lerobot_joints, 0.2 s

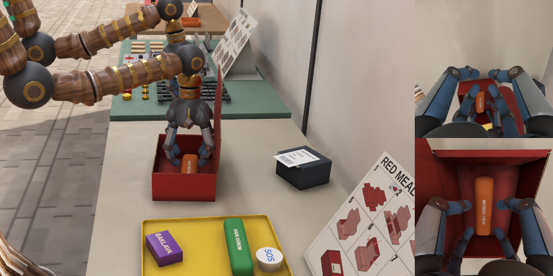R joints -20 18 -3 80 1 -97 -105, 636 -19 77, 1 0 -100, -61 79 0, 83, tips 0 -51 179, 51 0 179, 0 51 179, -51 0 178. L joints -9 10 8 104 0 -101 -142, 657 220 177, 21 -3 -98, 78 61 15, 35, tips 0 27 179, 28 0 179, 0 -28 179, -28 0 179. Torso joints 563. Base. Camera 486 -1291 705, 14 90 -41, 99 -14 3
{"right_j1.pos": -20.0, "right_j2.pos": 17.8, "right_j3.pos": -2.6, "right_j4.pos": 79.9, "right_j5.pos": 0.7, "right_j6.pos": -96.9, "right_j7.pos": -105.0, "right_grip.pos": 42, "right_thumb_x.pos": 0.0, "right_thumb_y.pos": -51.2, "right_thumb_z.pos": 178.7, "right_index_x.pos": 51.5, "right_index_y.pos": 0.0, "right_index_z.pos": 179.0, "right_middle_x.pos": 0.4, "right_middle_y.pos": 51.1, "right_middle_z.pos": 178.6, "right_ring_x.pos": -50.7, "right_ring_y.pos": -0.1, "right_ring_z.pos": 178.5, "left_j1.pos": -8.5, "left_j2.pos": 10.2, "left_j3.pos": 8.1, "left_j4.pos": 103.6, "left_j5.pos": 0.2, "left_j6.pos": -101.5, "left_j7.pos": -142.1, "left_grip.pos": 18, "left_thumb_x.pos": 0.0, "left_thumb_y.pos": 27.4, "left_thumb_z.pos": 178.9, "left_index_x.pos": 27.8, "left_index_y.pos": 0.2, "left_index_z.pos": 179.0, "left_middle_x.pos": -0.3, "left_middle_y.pos": -27.7, "left_middle_z.pos": 178.8, "left_ring_x.pos": -28.2, "left_ring_y.pos": -0.1, "left_ring_z.pos": 179.1, "t1.pos": 563.3, "forward.pos": 0.0, "left.pos": 0.0, "turn_left.pos": 0.0}

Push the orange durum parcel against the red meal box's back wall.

{"right_j1.pos": -19.4, "right_j2.pos": 17.2, "right_j3.pos": -2.6, "right_j4.pos": 87.6, "right_j5.pos": 0.9, "right_j6.pos": -104.5, "right_j7.pos": -104.5, "right_grip.pos": 43, "right_thumb_x.pos": 0.0, "right_thumb_y.pos": -51.4, "right_thumb_z.pos": 178.6, "right_index_x.pos": 51.3, "right_index_y.pos": -0.2, "right_index_z.pos": 179.0, "right_middle_x.pos": -0.4, "right_middle_y.pos": 51.9, "right_middle_z.pos": 178.6, "right_ring_x.pos": -50.7, "right_ring_y.pos": 0.0, "right_ring_z.pos": 178.4, "left_j1.pos": -8.6, "left_j2.pos": 10.2, "left_j3.pos": 8.1, "left_j4.pos": 103.6, "left_j5.pos": 0.2, "left_j6.pos": -101.5, "left_j7.pos": -142.1, "left_grip.pos": 18, "left_thumb_x.pos": 0.0, "left_thumb_y.pos": 27.0, "left_thumb_z.pos": 178.7, "left_index_x.pos": 27.7, "left_index_y.pos": 0.1, "left_index_z.pos": 179.1, "left_middle_x.pos": -0.7, "left_middle_y.pos": -28.3, "left_middle_z.pos": 178.4, "left_ring_x.pos": -28.8, "left_ring_y.pos": -0.1, "left_ring_z.pos": 179.1, "t1.pos": 563.1, "forward.pos": -0.2, "left.pos": 0.0, "turn_left.pos": 0.0}
